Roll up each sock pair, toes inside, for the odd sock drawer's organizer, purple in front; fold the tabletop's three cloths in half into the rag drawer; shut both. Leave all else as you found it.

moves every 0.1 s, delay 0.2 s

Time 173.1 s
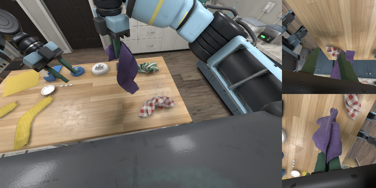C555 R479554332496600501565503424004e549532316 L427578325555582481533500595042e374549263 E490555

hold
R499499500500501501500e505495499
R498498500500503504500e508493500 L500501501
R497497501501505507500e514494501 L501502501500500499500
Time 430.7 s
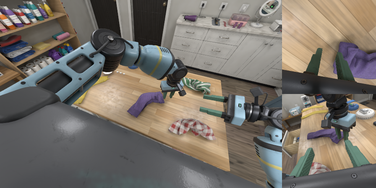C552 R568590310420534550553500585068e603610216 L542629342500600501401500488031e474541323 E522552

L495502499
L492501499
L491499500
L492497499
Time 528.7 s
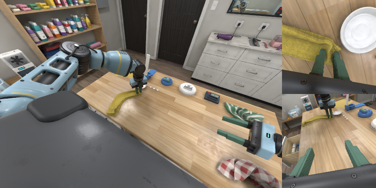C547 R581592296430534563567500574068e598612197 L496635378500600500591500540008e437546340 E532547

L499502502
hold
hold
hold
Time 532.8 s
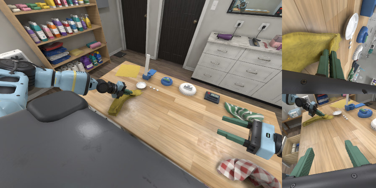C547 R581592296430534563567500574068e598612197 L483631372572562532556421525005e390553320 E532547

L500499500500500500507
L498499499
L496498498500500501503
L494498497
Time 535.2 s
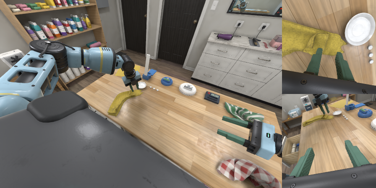C547 R581592296430534563567500574068e599612197 L491625376515599506590484540030e420543337 E532547

L510502504497500507500
L507501503498500505500
L504500502
L501500501500500501500
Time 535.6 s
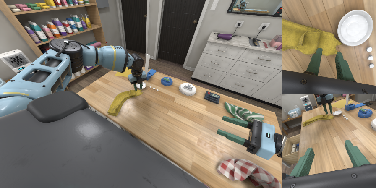C547 R581592296430534563567500574068e598612197 L496626378501600500591499540030e435544339 E532547

hold
hold
L501505500500500500504
L502511501500500500507
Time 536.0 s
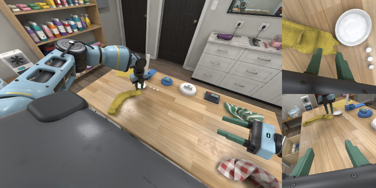C547 R581592296430534563567500574068e599612197 L497626378500600500591500540030e436544340 E532547

L503516501
L503517501
L502515500
L501512500
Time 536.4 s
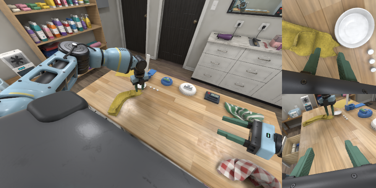C547 R581592296430534563567500574068e598612197 L498631379500600500591500540037e438547340 E532547

L501507500
L500504500
hold
L500502500500500500490
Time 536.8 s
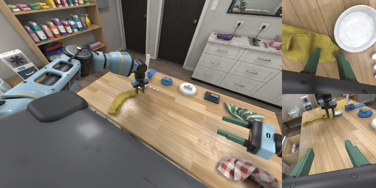C547 R581592296430534563567500574068e598612197 L498635379500600500591500540037e439549340 E532547

L500502501
L499501501500500500490
L499501501500500500490
L499501502500500500490
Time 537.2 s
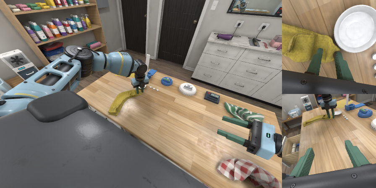C547 R581592296430534563567500574068e598612197 L498635379500600500591500540025e439549340 E532547

L500501502500500499491
L500501501500500499493e501497500
L499502501
L499502502500500500495
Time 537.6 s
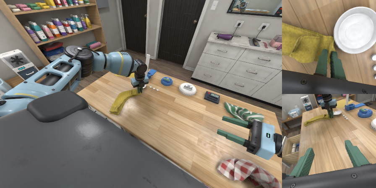C547 R581592296430534563567500574068e598612197 L498635379500600500591500540006e439549340 E532547

hold
hold
hold
hold
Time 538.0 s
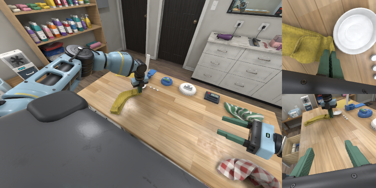C547 R581592296430534563567500574068e598612197 L498636380500600500592500540003e440549340 E532547

hold
L499500500501500499500
L498499500501500498500
L498496500502500496500
L498493499503500493500
L497491498504500492500
L497491498504500492500
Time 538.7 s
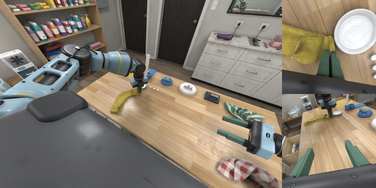C547 R581592296430534563567500574068e598612197 L498635380503600502592496540003e437548339 E532547

L497491498504500491500
L496492498504500490500
L495493497504500489500
L494494497505500488500
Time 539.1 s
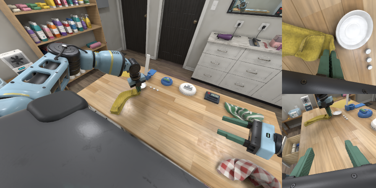C547 R581592296430534563567500574068e598612197 L496631379516598508590482540003e426547338 E532547

L493494497505500488500
L493494497505500488500
L493494497505500488500
L493495497505500488500
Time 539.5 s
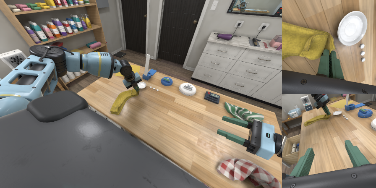C547 R581592296430534563567500574068e599612197 L494627378534593516585462537003e410547333 E532547

L493497497505500488500
L493499496505500488500
L492500496505500489500
L492501496505500490500
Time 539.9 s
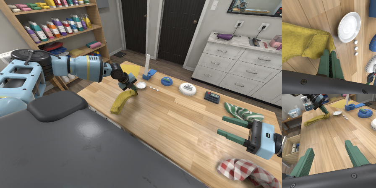C547 R581592296430534563567500574068e598612197 L491626376550584522576445534003e400549328 E532547

L492502496504500491500
L492502496504500491500
L492503496503501492500
L492504496503501493500
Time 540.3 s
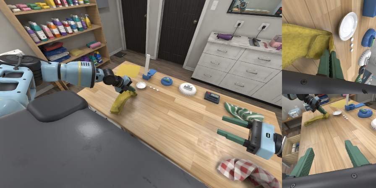C547 R581592296430534563567500574068e598612197 L487626374562574528567432530003e393551323 E532547

L493504497502500494500
L493504497502500496500
L495503498501500497500
L497502499
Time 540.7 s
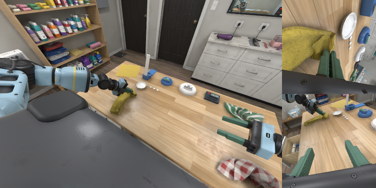C547 R581592296430534563567500574068e598612197 L484628373569566530560425527003e389552320 E532547

hold
hold
hold
L499501499
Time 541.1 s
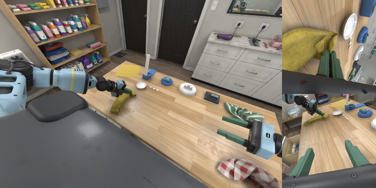C547 R581592296430534563567500574068e598612197 L482628372570565531559424526003e389552319 E532547

L499501499501500500510
L498501499501500500504
L498500499500500500505
L498500499
L499500499500500500515
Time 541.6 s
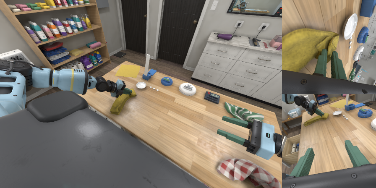C547 R581592296430534563567500574068e598612197 L482629372570565531559424526004e388552319 E532547

L498499499
L496498498499500500517
L494497497499500501500
L492497496499500502500
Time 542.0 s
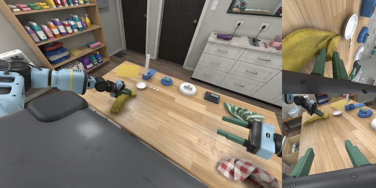C547 R581592296430534563567500574068e598612197 L481628372570565531559424526021e388552319 E532547

L493496496499500503500
L495495497498500505503
L498494499496500508500
L500494501495500512500
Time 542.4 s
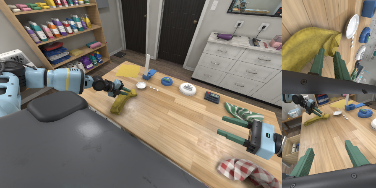C547 R581592296430534563567500574068e599612197 L478626370566569529563427528024e385550316 E532547

L503494502494500514500
L504494502493500516505e516490515
L504493502493500516500e520490517
L505493503493500516500
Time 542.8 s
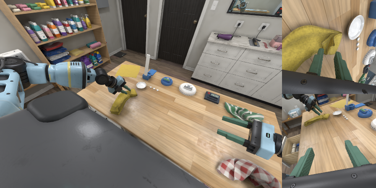C547 R581592296430534563567500574068e599612197 L478624370551583522576444533029e390548321 E532547

L506497502492499517500
L507500503492500517500
L509502504493500516500
L509503504493500516500
